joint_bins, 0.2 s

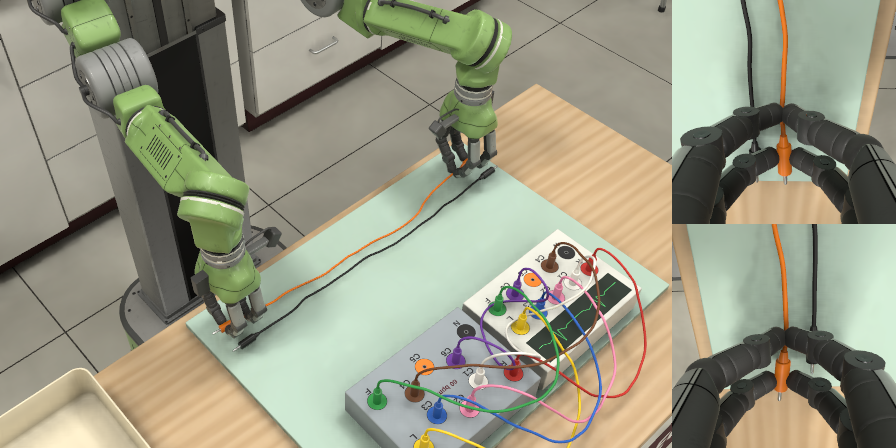R joints 9 -23 75 47 43 -122 34, 472 -253 51, 0 2 -100, 100 -1 0, 0, tips 19 -5 148, 18 7 148, -18 9 147, -18 -14 147. L joints 6 -20 67 55 46 -127 39, 475 232 51, 0 -2 -100, -100 1 0, 0, tips 18 5 147, 18 -8 147, -18 -10 146, -18 12 146. Torso joints 819. Base. Camera 1128 -628 1082, -50 44 -75, 67 75 -1

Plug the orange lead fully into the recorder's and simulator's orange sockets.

128 129 128 127 128 128 129 0 128 128 128 128 128 128 128 128 128 128 128 128 128 128 129 127 128 128 129 0 128 128 128 128 128 128 128 128 128 128 128 128 128 128 128 128
